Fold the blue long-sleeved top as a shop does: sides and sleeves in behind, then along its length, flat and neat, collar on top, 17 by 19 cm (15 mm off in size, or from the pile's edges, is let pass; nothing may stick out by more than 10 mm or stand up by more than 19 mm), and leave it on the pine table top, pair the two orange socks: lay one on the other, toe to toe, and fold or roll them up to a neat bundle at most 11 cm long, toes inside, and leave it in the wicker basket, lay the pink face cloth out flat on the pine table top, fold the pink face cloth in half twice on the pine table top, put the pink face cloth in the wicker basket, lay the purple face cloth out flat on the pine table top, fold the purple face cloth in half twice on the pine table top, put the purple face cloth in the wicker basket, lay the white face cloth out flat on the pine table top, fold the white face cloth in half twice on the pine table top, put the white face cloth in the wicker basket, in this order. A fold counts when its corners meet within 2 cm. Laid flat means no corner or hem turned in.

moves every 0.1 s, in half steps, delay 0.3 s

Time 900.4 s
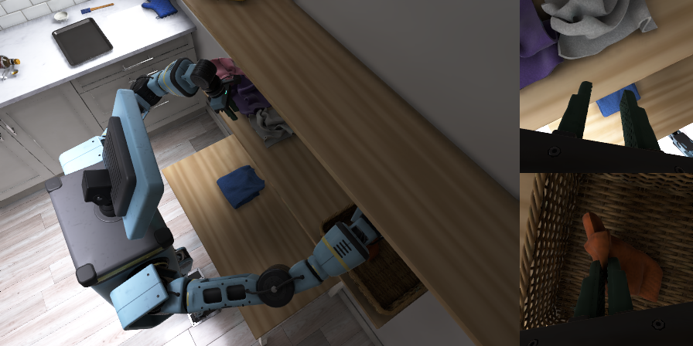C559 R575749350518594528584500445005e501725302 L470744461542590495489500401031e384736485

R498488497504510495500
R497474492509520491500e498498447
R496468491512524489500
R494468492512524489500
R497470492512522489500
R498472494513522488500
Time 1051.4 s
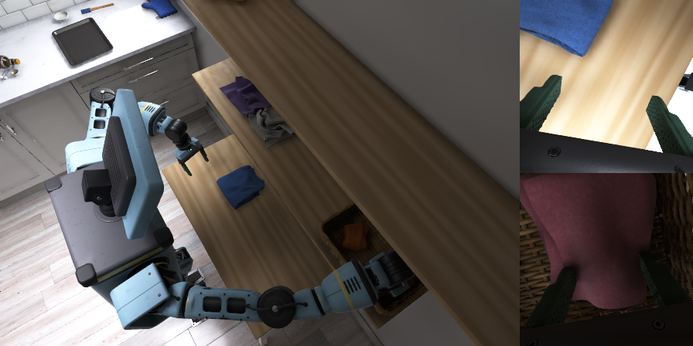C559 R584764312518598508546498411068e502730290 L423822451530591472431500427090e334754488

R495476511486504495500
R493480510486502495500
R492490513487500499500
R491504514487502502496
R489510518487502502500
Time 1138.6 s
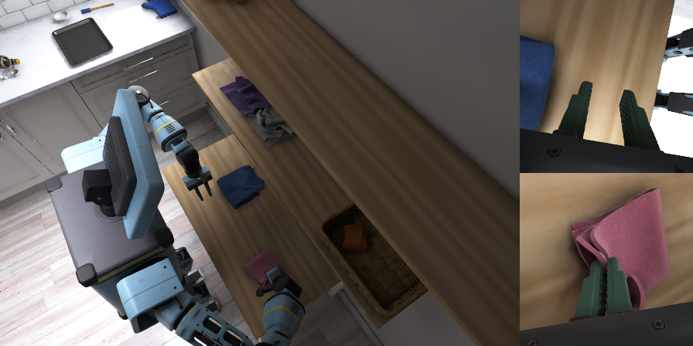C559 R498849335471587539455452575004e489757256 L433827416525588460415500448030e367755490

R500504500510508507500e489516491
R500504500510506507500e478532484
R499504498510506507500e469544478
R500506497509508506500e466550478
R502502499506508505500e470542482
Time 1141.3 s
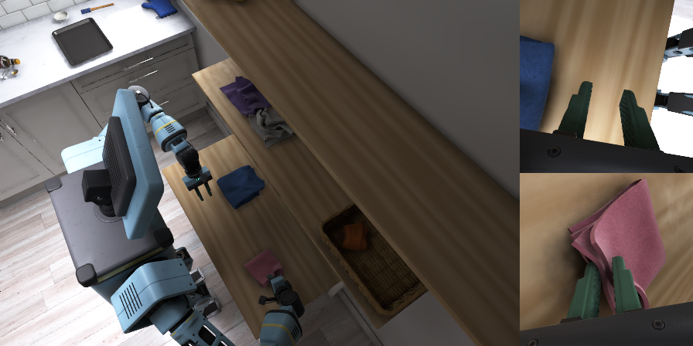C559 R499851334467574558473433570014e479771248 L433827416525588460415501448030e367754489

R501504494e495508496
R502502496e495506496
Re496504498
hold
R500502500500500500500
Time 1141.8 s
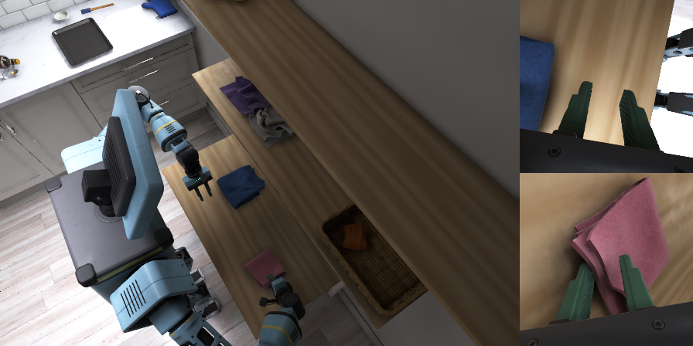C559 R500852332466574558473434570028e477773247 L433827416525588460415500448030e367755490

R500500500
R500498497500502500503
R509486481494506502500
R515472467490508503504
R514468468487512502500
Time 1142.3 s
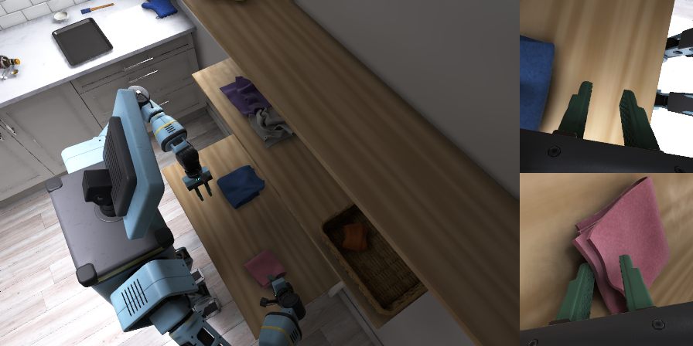C559 R500852332467574558473434570028e477774247 L433827416525588460415500448030e367755490

R509472479485516503500
R503476488484518505500
R498478494484522505504
R498478497482524503500
R495480496482522503500
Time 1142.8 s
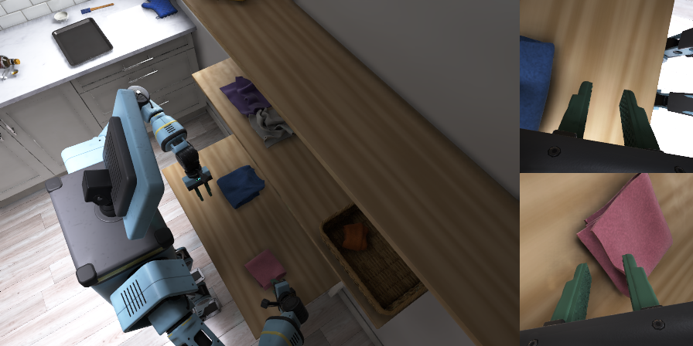C559 R503845326471580553484442579034e476767243 L433827416525588460415500448030e367755490

R493482498484522505500
R494484499485524503504
R493486500484524502500
R492486503482524503500
R490490507484524505500
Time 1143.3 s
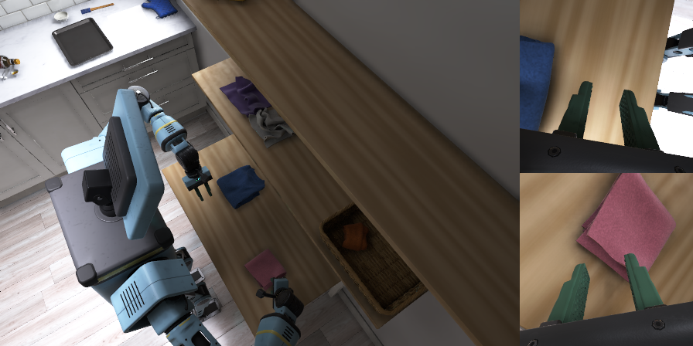C559 R502839325479587545504455589043e475761240 L433827416525588460415500448030e367755490

R489492508485522503500
R492496503490514503500
R498498501496506501503
R500500500500500500500
hold
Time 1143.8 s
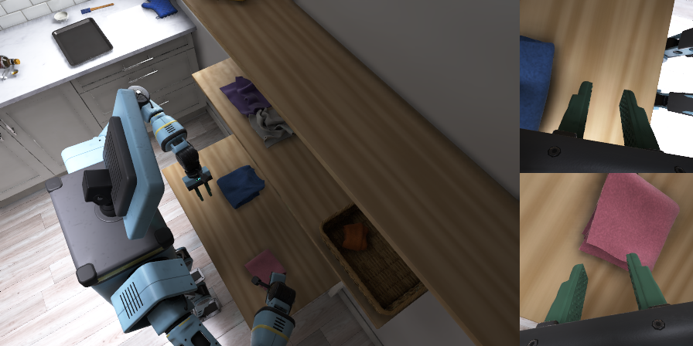C559 R499836326486593535525469592042e476760240 L433827416525588460415500448030e367755490

hold
hold
R499506498495514504500
R499512496492526506500
R498514494490530507500
R498514494489530505500
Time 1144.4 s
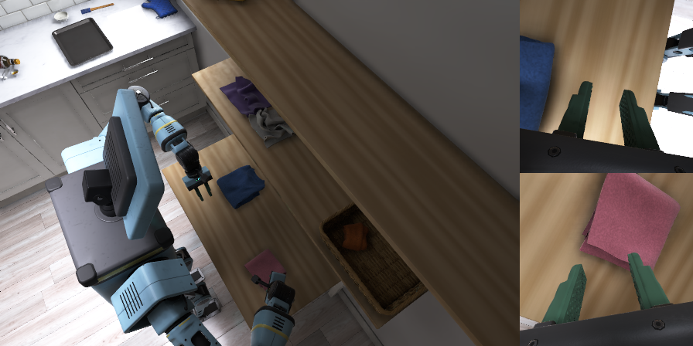C559 R499836326486593535526470592045e476760241 L433827416525588460415500448030e367755490

R498514494489530505500
R499514496490532507500
R499514496490532507500
R500516493489530505500
R500514493488530507500
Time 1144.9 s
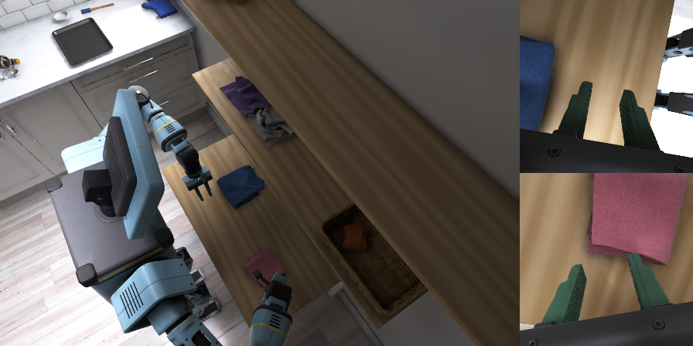C559 R499840324490595529552480583045e476762241 L433827416525588460415500448030e367755490

R498514494490530507500
R498514494490530507500
R498512494489528505500
R500506497494518502500
R499502498498506501500
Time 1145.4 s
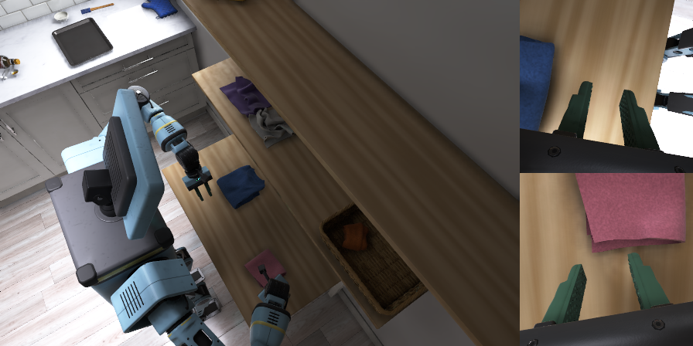C559 R499844323492597523575491565045e477764243 L433827416525588460415500448030e367755490

hold
R500500500
R501502502500500500503
R512510506496498498500
R525520511490496497500
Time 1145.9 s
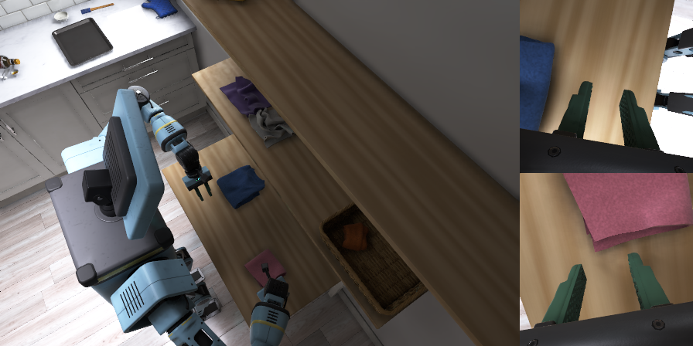C559 R498845322492598519584496554045e477766243 L433827416525588460415500448030e367755490

R528524512490496497503e519524533
R523524511490496497506
R516522505489496495500
R508524501490496497500
R504522502
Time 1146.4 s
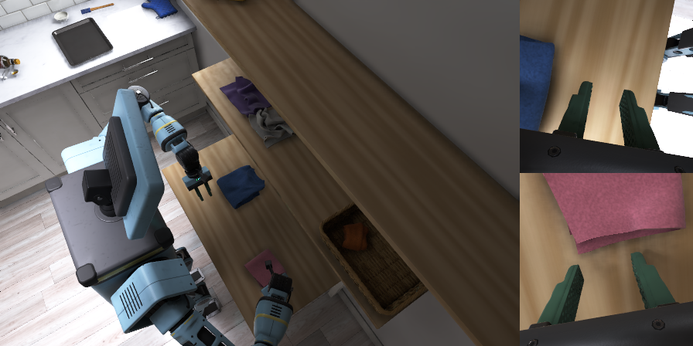C559 R503850324493599513582498557055e480770248 L433827416525588460415501448030e367755490

R500522503497500500500
R498516504
R498508507
R496502508
R493502508
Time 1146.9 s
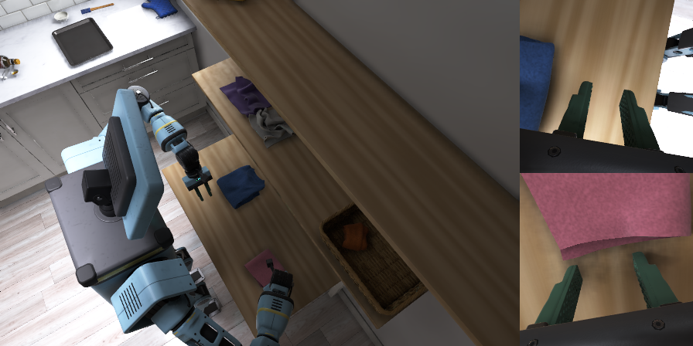C559 R505855325495600507581500558054e482775253 L433827416525588460415500448030e367754489

R493500508
R493500510
R492500513
R491500514
R489498515
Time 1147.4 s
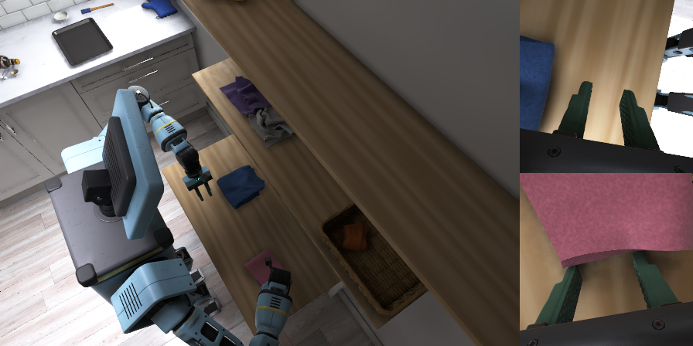C559 R504857327495600507581500558054e482776255 L433827416525588460415500448030e367754489

R489500515
R493500510
R497500502
hold
hold
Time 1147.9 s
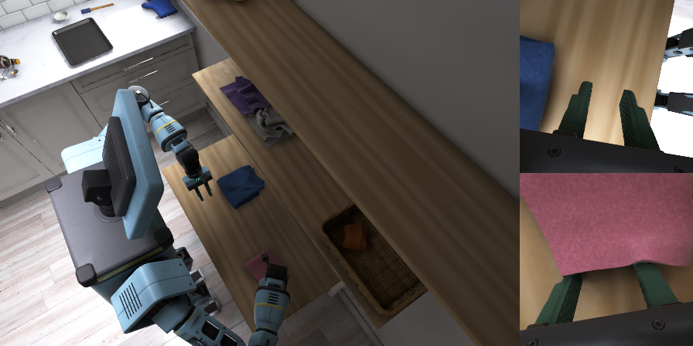C559 R501857331495600507581500558054e482778257 L433827416525588460415500448030e367754489

R506498491
R514498482
R513496481
R509492486502500499497
R504486492506500501500
R500482493510502500497
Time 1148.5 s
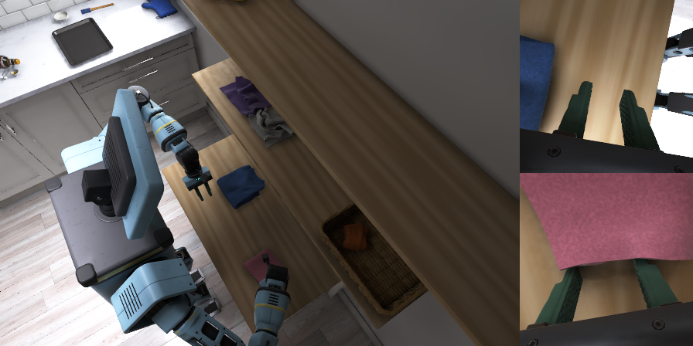C559 R502856329495600507581500558054e482777256 L433827416525588460415500448030e367754489

R494478492512504499500
R491472491512504499497
R489466491510504500500
R485464493510504500500
R489478495507502500500
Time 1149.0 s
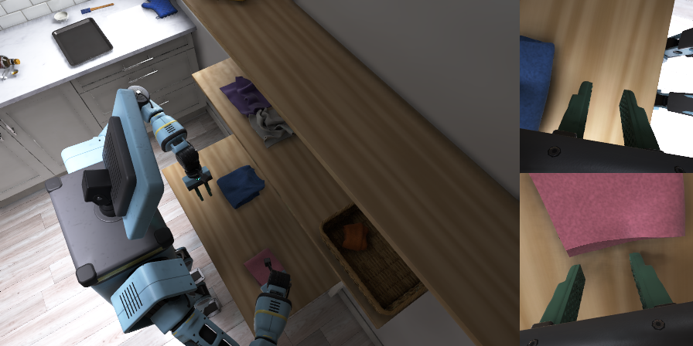C559 R503852326495599513582496557048e480773250 L433827416525588460415500448030e367754489

hold
hold
hold
R501500502499514506500
R501500502497530510497
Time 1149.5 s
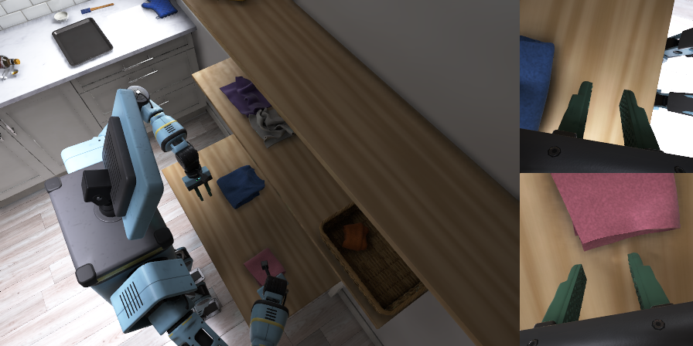C559 R500846324496598520583492555045e478767245 L433827416525588460415500448030e367754489

R501500502497536510500
R500500503496534508500
R501502504494534509500
R502502503495536511500
R502500503497536510500
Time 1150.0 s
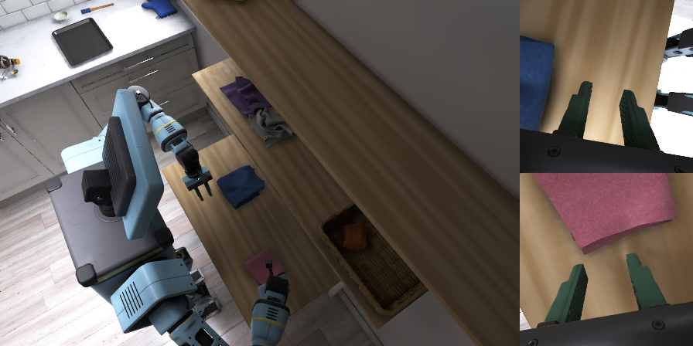C559 R500846325495598520592497539042e478767245 L433827416525588460415500448030e367754489

R500500503497534510500
R500500503497534510500
R502500503496534508497
R502500503496534508500
R501500504497534510500
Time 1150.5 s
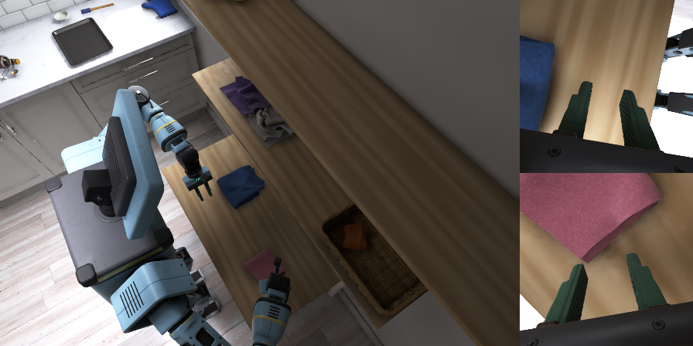C559 R500846326492598518600507506042e479769247 L433827416525588460415500448030e367754489

R501500504497536510500
R500500503497536510500
R500502503497534510500e505498504
R500502503495534511500
R502500503494534509500
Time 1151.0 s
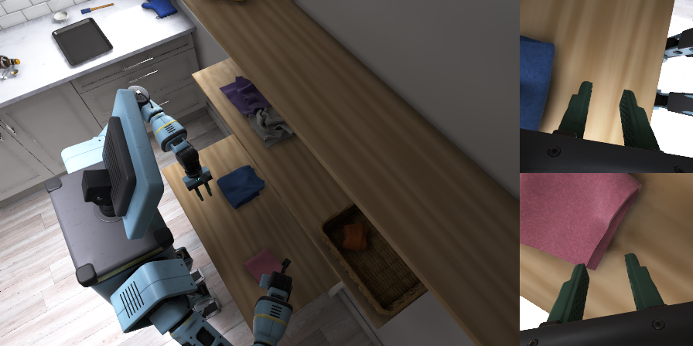C559 R501846327490598518595515472039e479771248 L433827416525588460415500448030e367754489

R502498503496534508497
R501500504497536510500
R501502504497536510500
R501502504497534510500
R501500504496532508500
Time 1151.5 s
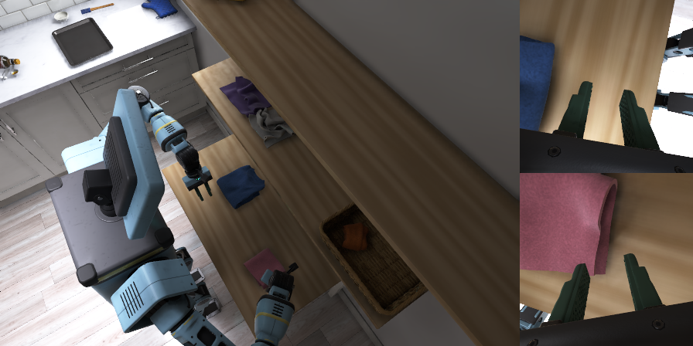C559 R501846328488598518579521442036e480771249 L433827416525588460415501448030e367755490

R500500503498520504500
R500500500
hold
hold
R494494509500484497500
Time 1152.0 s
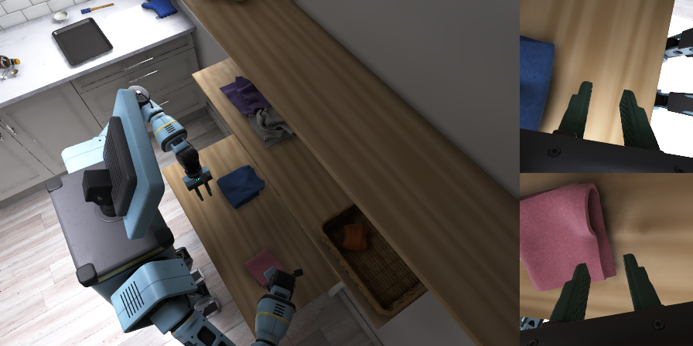C559 R501846329486597519557524421036e480772249 L433827416525588460415500448030e367755490

R489488518500470493500
R488488521499464491500
R487490519499464491503
R487492519500464493500
R487494519500464493500
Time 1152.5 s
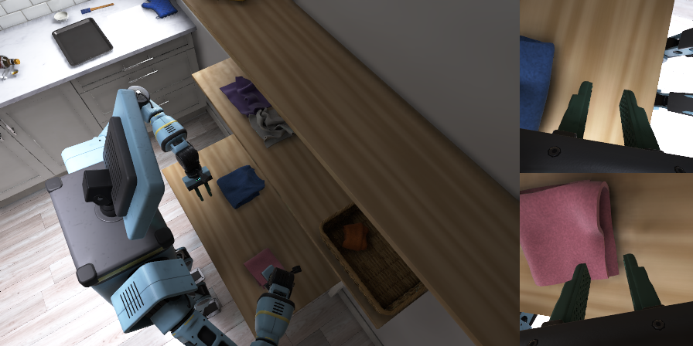C559 R500845330487597518566522428036e481773251 L433827416525588460415500448030e367755490

R488494521499464491500
R488494521499464491500
R488498521500464493500
R490498520500464493503
R490498520500464490500
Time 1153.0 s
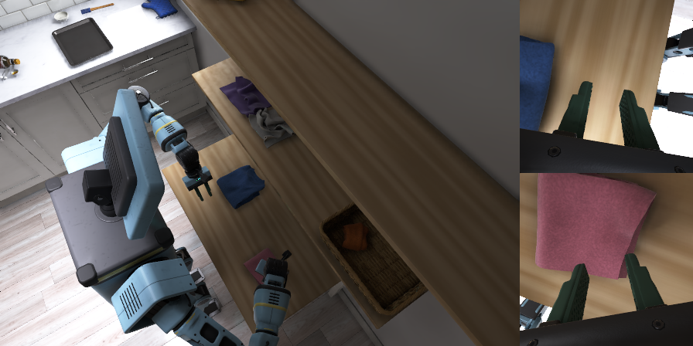C559 R496843336489599513588516455039e483776256 L433827416525588460415500448030e367755490

R487500519499464491500
R487500519500466493500
R488500521498464494500
R487504522498464494500
R486506525496464495500
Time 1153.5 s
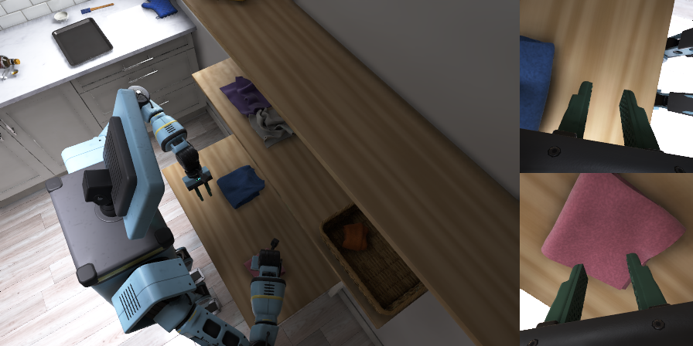C559 R493842341493599509599508488042e485778261 L433827416525588460415500448030e367755490

R486508525496464495500e512506533
R487510522496464495503
R488512521496464495500
R487514519498464497500
R491514514498466497500
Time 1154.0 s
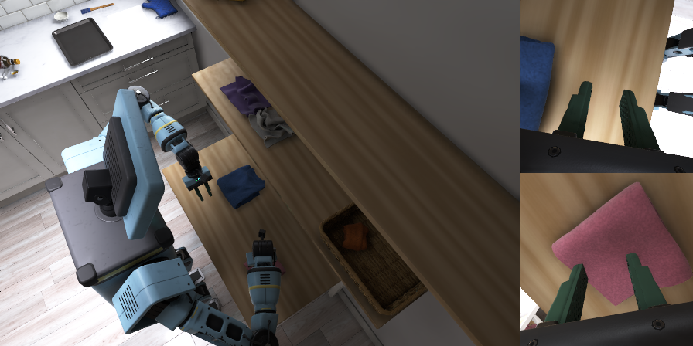C559 R490843348496600504597503522042e488781269 L433827416525588460415501448030e367755490

R495516511498468494500
R498518507499478496500
R496520505499490498500
R497526502
R498526501
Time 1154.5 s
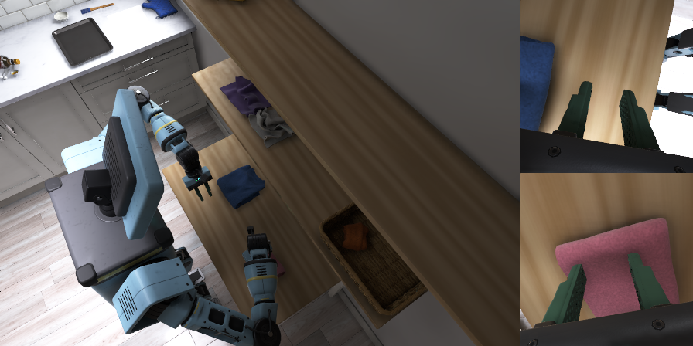C559 R487847352499600500585500553045e489783276 L433827416525588460415500448030e367754489

R500516500
R500506500
hold
hold
R498498501
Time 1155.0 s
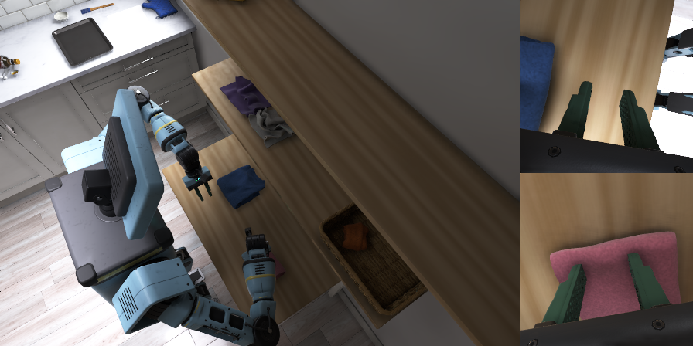C559 R486853353500600500582500557045e488786277 L433827416525588460415500448030e367754489

R498496501
R498496504500502500500
R496498505
R496500505500502500500
R496500505500502500500
R496500505500502500500
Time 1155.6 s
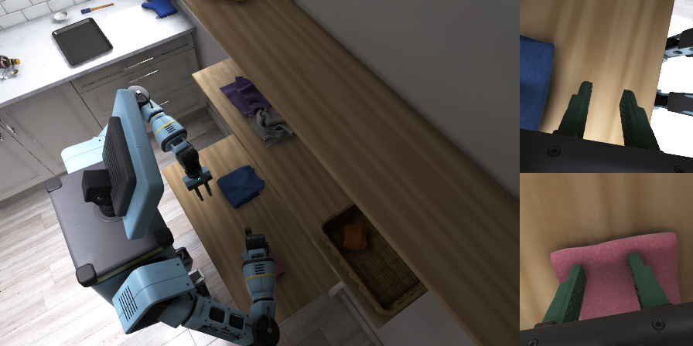C559 R486852353500600500582500557045e489786278 L433827416525588460415500448030e367754489

R496500505500502500500
R496500505500502500500
R496500505500502500500
hold
hold
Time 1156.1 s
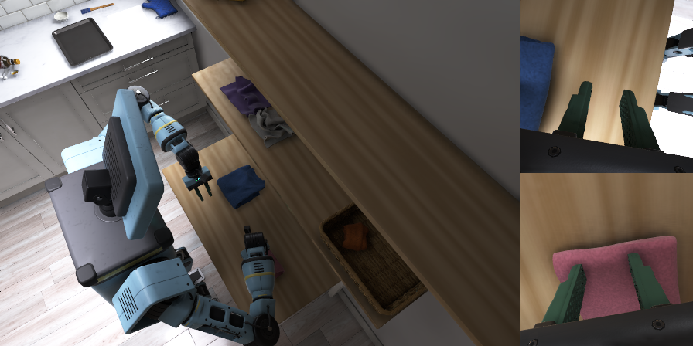C559 R485852355500600500583500555045e489786279 L433827416525588460415500448030e367754489

hold
R500504500
hold
R500492500
R502478499
R502470496
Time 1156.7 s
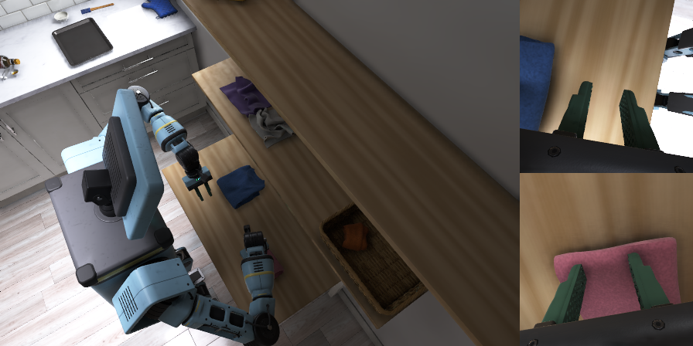C559 R485852356500600500584500554045e488787280 L433827416525588460415500448030e367754489

R502470493
R505478489498500494500
R508486484496500488497
R510490476494500485500
R512490469494498485497
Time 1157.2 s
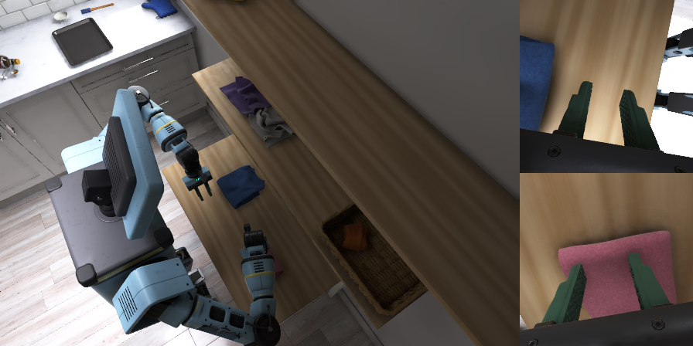C559 R485847355500600500584500554045e489785278 L433827416525588460415500448030e367754489

R515492462494498485500
R517494458494500485500
R517496453495500486500
R516498454495498486500
R510500470
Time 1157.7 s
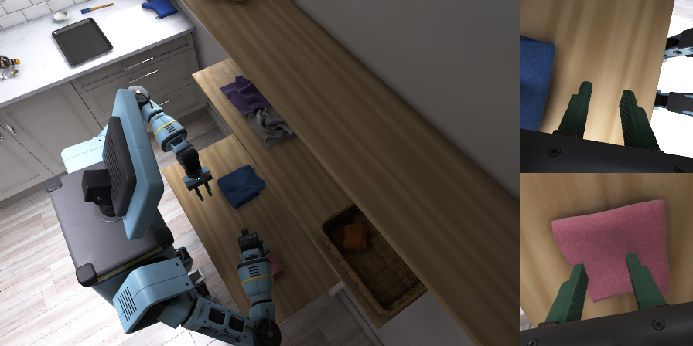C559 R488844348514599496583491555042e489782274 L433827416525588460415500448030e367754489

hold
hold
hold
R507500512510498490500
R514500522521496482500
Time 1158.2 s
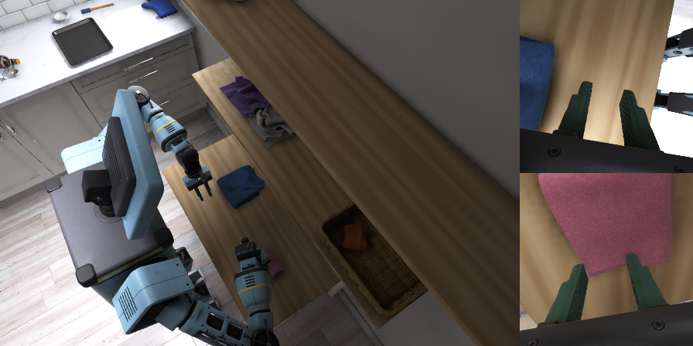C559 R491843339522597492581486556042e488779267 L433827416525588460415500448030e367754489

R514502522523496481500
R511504522523496481503
R510504520525496480500
R507506517525496480500e488498477
R504506512523494484500e488498477
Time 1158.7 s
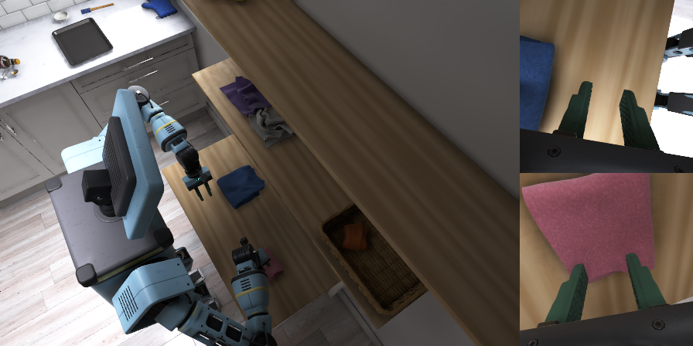C559 R493843343533594505578471555042e487779265 L433827416525588460415500448030e367754489

R501506509519494486500
R502512506518496487500
R502516506517496490500
R501522504514496492500
R501520502512496493500
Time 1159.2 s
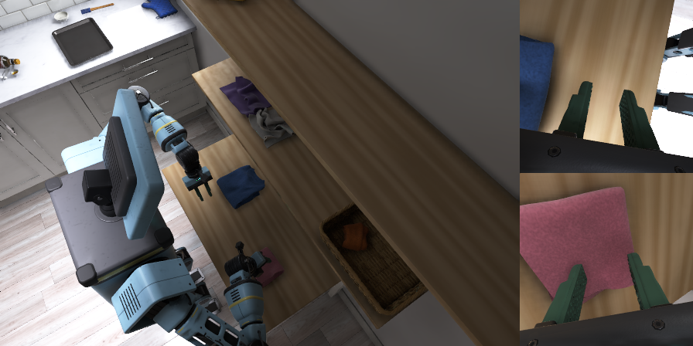C559 R495845347547584526568447550045e483780259 L433827416525588460415500448030e367755490

R500512503
R500504500503500498500
R500502500
hold
hold
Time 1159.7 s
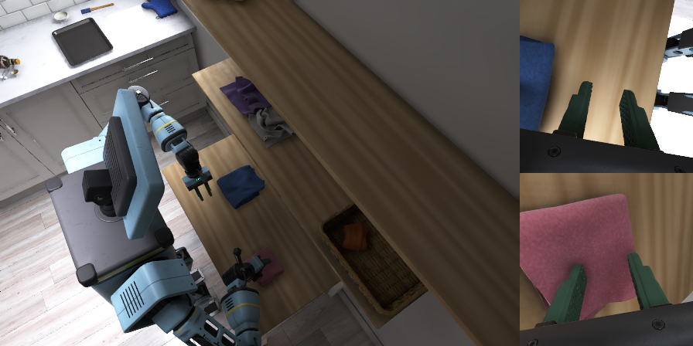C559 R495849348552577537562436545045e479782256 L433827416525588460415501448030e367755490

hold
R491500494
R482500489
R478502487
R478500487
R479500485
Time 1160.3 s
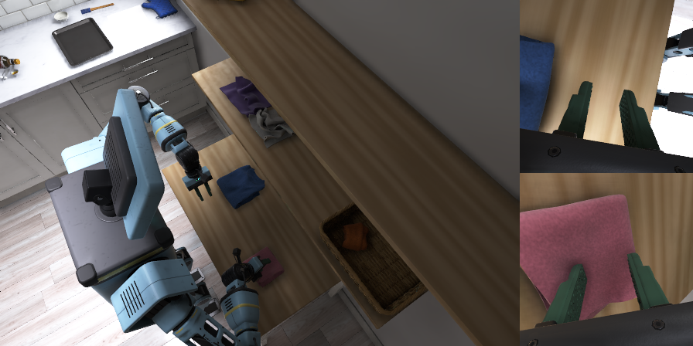C559 R495849347552576538562435544044e479782255 L433827416525588460415500448030e367755490

R479502485
R479502485
R481500487
R487500492
hold
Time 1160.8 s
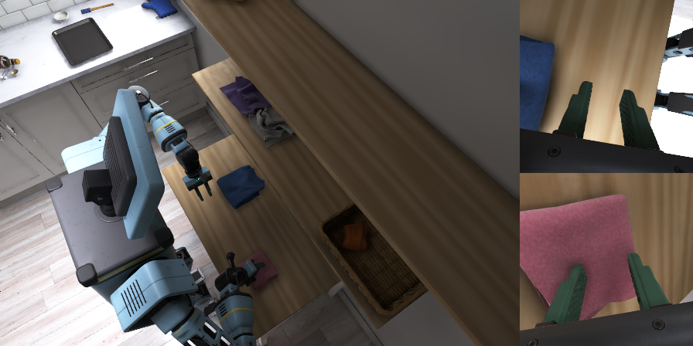C559 R489849344552576538562435544044e477782252 L433827416525588460415500448030e367755490

hold
hold
R486502491
R470500480
R464500474
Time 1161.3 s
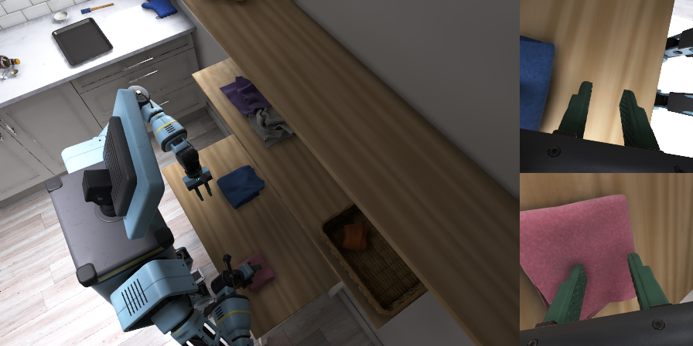C559 R486849342552576538562435544044e476782251 L433827416525588460415500448030e367755490

R465500476502502499500
R466500478
R466500478500502497500
R465500476
R466500478502500499500e491496491
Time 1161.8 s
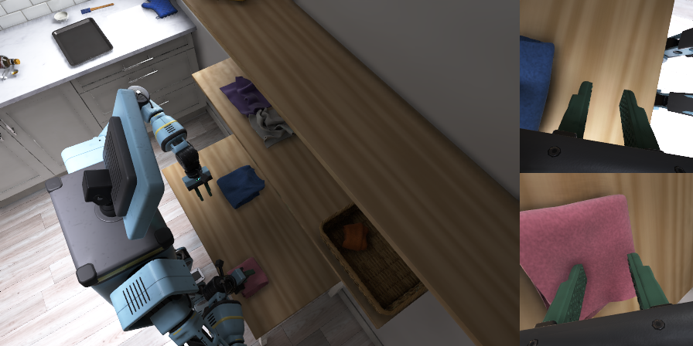C559 R478849336553576538562435544044e473781247 L433827416525588460415500448030e367755490

R466502478502500499500
R467500479502502499500
R481500487
hold
hold
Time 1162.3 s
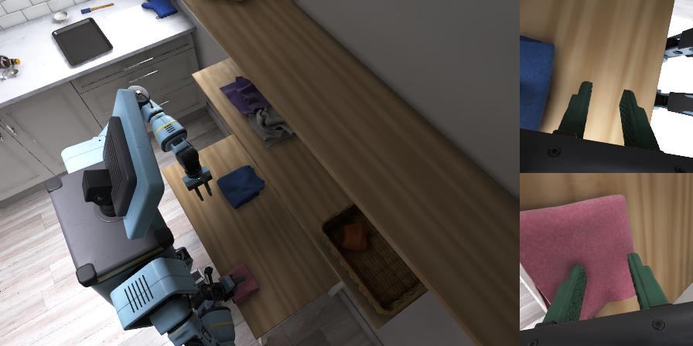C559 R468849330555574538561433543044e469781244 L433827416525588460415500448030e367755490

R500502500
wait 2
R495500496500498497500
R490500493502498496500
R489500491504498495500
R490500493504498495500
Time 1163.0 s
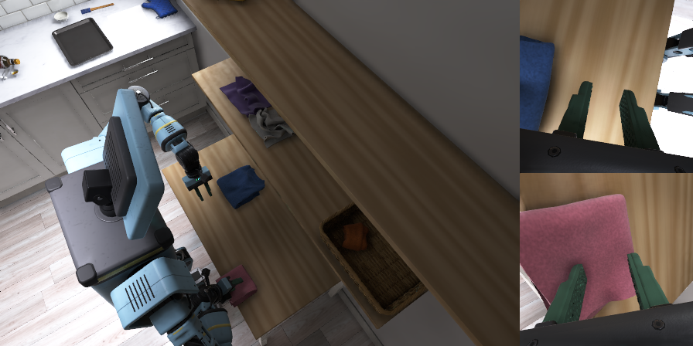C559 R467849329555574538561433542044e468781243 L433827416525588460415500448030e367755490

R494500495
R499500498502500499500
hold
hold
R499486498502500496503
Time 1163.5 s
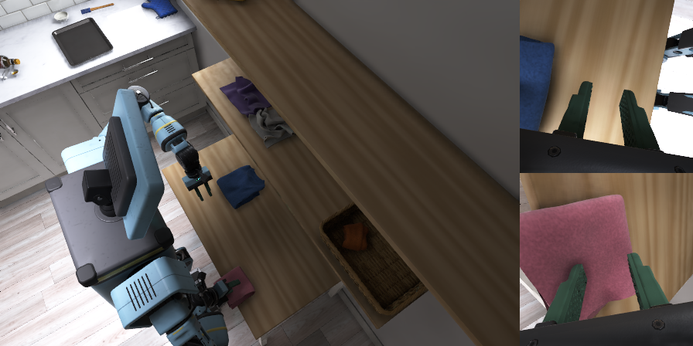C559 R464849327557571541558430541044e467781242 L433827416525588460415500448030e367755490

R495474496504500492506
R486480491506500491500
R477490485509498491503
R466498473509498491500
R459502468506498491503
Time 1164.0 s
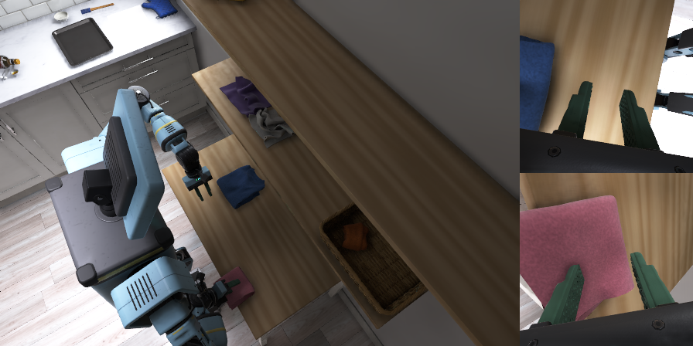C559 R464847327559569542556428540051e466780241 L433827416525588460415500448030e367755490

R463504473506498491500
R473510480505500494500
R486524488504500495500
R494536495502500496503
R497538500
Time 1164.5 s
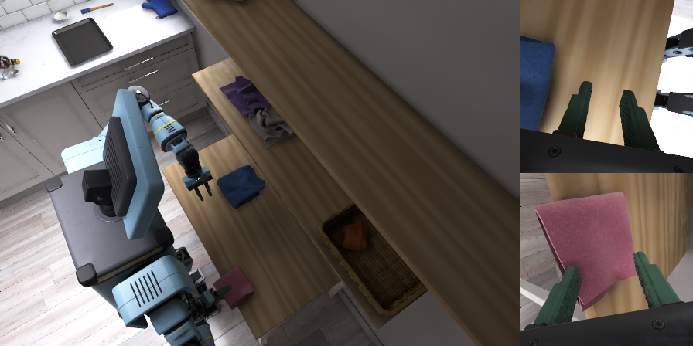C559 R455845320564560548548420536057e461780237 L433827416525588460415500448030e367755490

R503532500
R509526506e507512512
R515522511
R510512507
hold
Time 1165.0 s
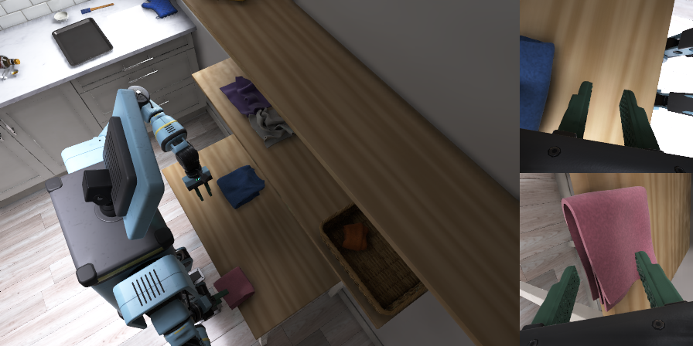C559 R453853318566557549546418534060e458785238 L433827416525588460415500448030e367755490

R500500500
hold
R501500502500500500506
R502504503
R508506507500500500507
R510506507
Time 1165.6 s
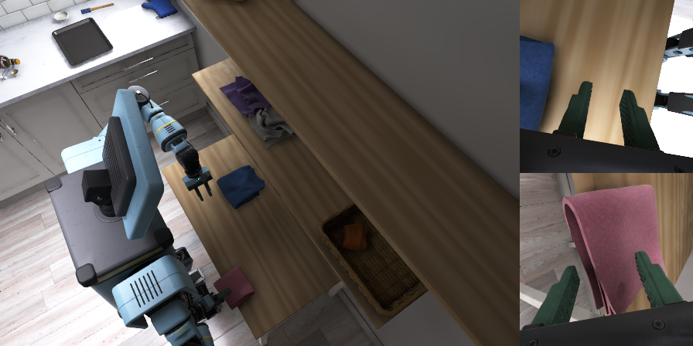C559 R455856320566557549546418534060e460786240 L433827416525588460415500448030e367754490

R510506507
R511506509
R514504509
R514502509
R511500509
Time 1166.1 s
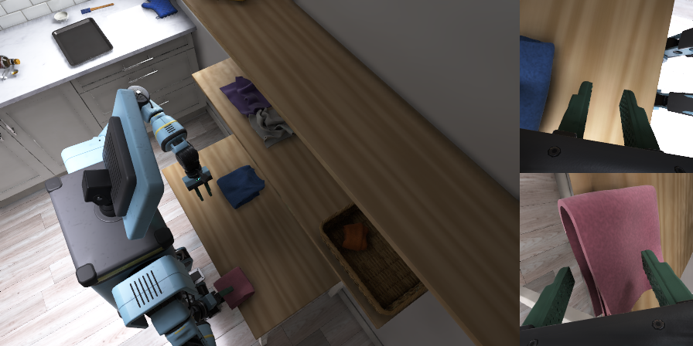C559 R457858321566557549546418534072e460787241 L433827416525588460415500448030e367754490

R508500507
hold
hold
hold
R498498497500500500492
